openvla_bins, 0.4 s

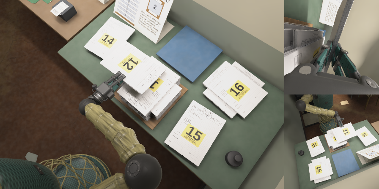R -115 -92 1062, 65 -67 35, 2 -45 -89, 11. Base. Camera 1160, -7 -35 -93

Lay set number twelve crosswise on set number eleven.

175 171 114 128 129 132 0 128 128 128
